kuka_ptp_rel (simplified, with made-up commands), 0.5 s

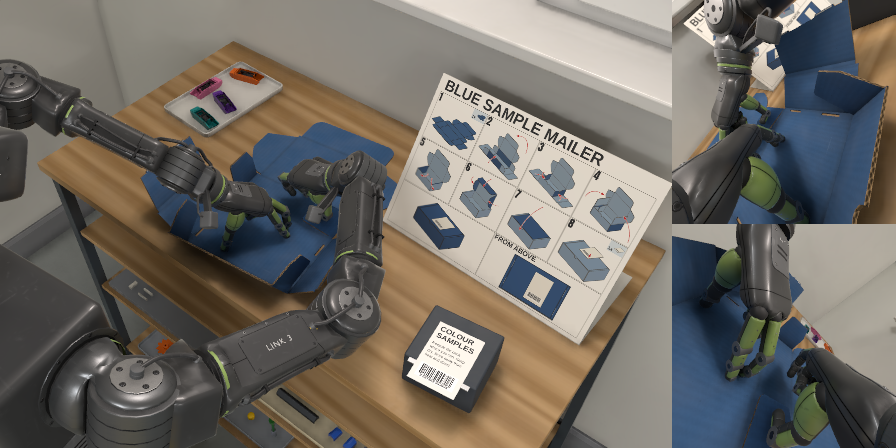R joints 69 20 -64 53 103 -61 -67, 618 -44 16, 15 19 -97, 10 97 21, 31, tips 16 15 107, 16 78 108, 6 44 74, -10 40 66, -21 39 60. L joints 96 22 -111 101 58 -46 58, 497 -14 17, 1 1 -100, -80 60 0, 96, tips 15 12 123, 24 -104 125, 6 -106 126, -10 -40 66, -21 -39 59. Torso joints 329. Base. Camera -162 -612 999, 57 37 -73, 54 -84 0

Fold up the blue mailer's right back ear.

R: PTP_REL {A1 -0.05, A2 0.31, A3 -0.07, A4 0.78, A5 -0.17, A6 0.18, A7 0.47}
R: GRIP(30.4)
L: PTP_REL {A1 -0.08, A2 1.09, A3 0.82, A4 2.08, A5 -4.19, A6 -0.12, A7 2.89}
L: SET_middle({middle_x -0.9, middle_y -0.6, middle_z -0.2})
SET_base({forward 0.3, left -0.4, turn_left 0.02})
